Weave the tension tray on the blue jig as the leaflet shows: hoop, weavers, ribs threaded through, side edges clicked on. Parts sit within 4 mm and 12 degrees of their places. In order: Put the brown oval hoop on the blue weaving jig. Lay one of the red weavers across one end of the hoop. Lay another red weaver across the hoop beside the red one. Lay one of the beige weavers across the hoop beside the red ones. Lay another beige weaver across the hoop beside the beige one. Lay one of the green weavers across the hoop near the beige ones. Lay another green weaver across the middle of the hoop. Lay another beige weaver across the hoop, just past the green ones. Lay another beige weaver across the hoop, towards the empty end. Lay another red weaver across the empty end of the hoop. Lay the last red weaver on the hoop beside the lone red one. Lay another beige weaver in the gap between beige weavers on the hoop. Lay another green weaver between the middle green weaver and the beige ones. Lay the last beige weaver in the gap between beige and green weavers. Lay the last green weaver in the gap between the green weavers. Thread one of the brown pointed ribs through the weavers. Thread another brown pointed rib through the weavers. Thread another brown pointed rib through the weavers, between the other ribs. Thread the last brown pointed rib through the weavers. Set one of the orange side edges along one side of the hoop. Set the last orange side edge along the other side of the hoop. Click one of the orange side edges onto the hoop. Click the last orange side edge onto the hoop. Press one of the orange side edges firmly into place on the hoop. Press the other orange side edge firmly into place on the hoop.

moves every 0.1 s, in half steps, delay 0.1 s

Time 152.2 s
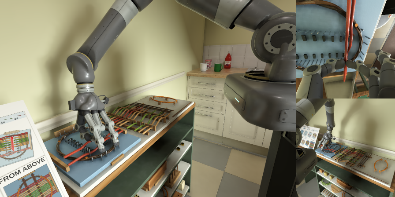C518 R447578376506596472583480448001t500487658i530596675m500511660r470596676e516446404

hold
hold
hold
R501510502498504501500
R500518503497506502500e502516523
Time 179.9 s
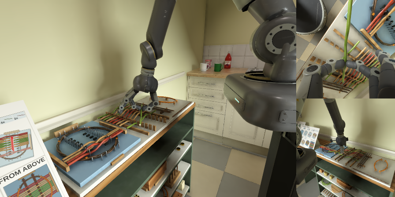C518 R488571427479598506403480487001t500487658i530596676m500511660r470596676e541417392

R431502441498408501500
R429500442498408501500
R430500444500408503500
R430502444500408503500e469532525
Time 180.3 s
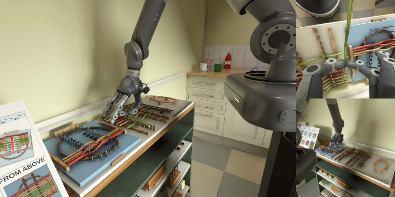C518 R473571414480598491436480426001t500487658i530595676m500511660r470596676e539421399

R429502442498408501500
R428500441498408501500
R431500441500410503500
R432500443500410503500
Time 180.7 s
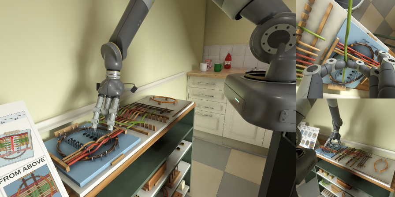C518 R458571401491597479500479402001t500487658i530595676m500511660r470596676e531429403

R432502443498410501500
R430502444498412501500e440560489
R437506447500418503500
R451518456500434503500
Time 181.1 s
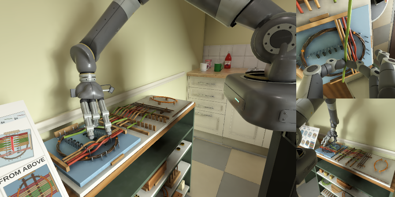C518 R443571388505597477563479425001t500487658i530595676m500511660r470596676e519441404

R467530472500456500500
R483532487500480500500
R494524495500494503500
R502512499
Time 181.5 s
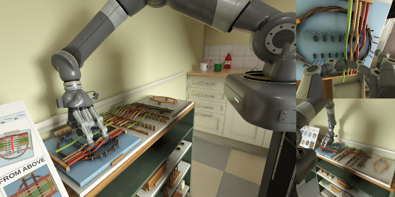C518 R437577383512597479581479446001t500487658i530595676m500511660r470596676e510452401

hold
hold
hold
hold
R500510500498500501500
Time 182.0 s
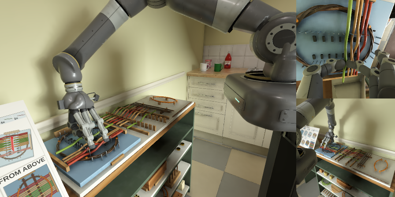C518 R437578383511597479581480446001t500487658i530595676m500511660r470596676e510453401

R500520500497498502500e500518520
R501522504495498503500e503520528
R503516508e505512524
R506508505
